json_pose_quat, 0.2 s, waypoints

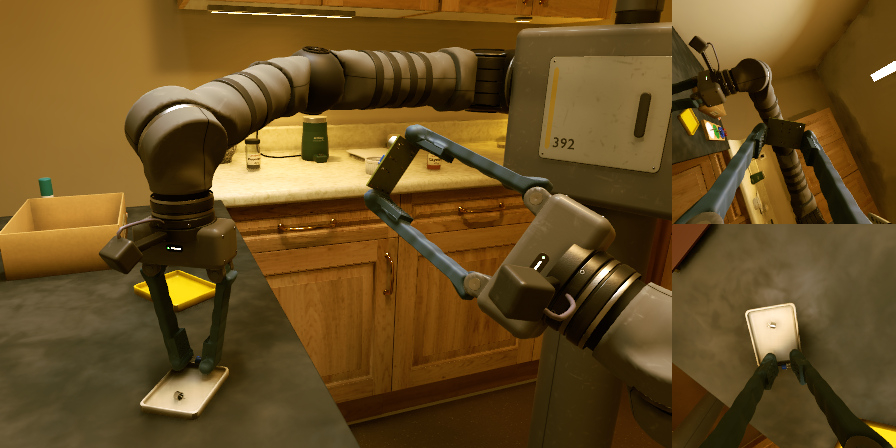R 698 -189 24, 0 0 -100, 56 -83 0, 18. L 594 19 254, 1 -94 35, -42 31 85, 48. Camera 940 292 345, -66 -69 -30, -72 69 1
{"right": {"position": [0.698, -0.189, 0.024], "rotation": [0.001, -0.956, -0.293, 0.000], "gripper": 0.018}, "left": {"position": [0.594, 0.019, 0.254], "rotation": [0.802, 0.558, -0.117, 0.180], "gripper": 0.048}}

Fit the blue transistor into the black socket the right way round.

{"right": {"position": [0.698, -0.189, 0.034], "rotation": [0.002, -0.956, -0.292, 0.000]}, "left": {"rotation": [0.801, 0.558, -0.117, 0.180], "gripper": 0.039}}
